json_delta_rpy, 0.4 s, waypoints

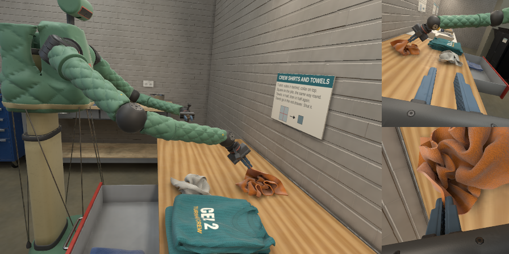R 1046 -388 908, 69 0 -72, -72 -4 -69, 3. L 791 166 1029, 3 -100 -7, -100 -3 0, 30. Base. Camera 542 -1461 1387, 16 96 -24, 99 -14 7

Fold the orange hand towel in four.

{"right": {"position": {"x": 0.3, "y": -0.4, "z": 7.9}, "rotation": {"roll": 1.6, "pitch": 1.8, "yaw": -1.8}}, "left": {"position": {"x": 0.1, "y": 0.2, "z": 0.0}, "rotation": {"roll": 0.1, "pitch": 0.0, "yaw": 0.0}}, "base": {"forward": 0.1, "left": 0.0, "turn_left": 0.0}}
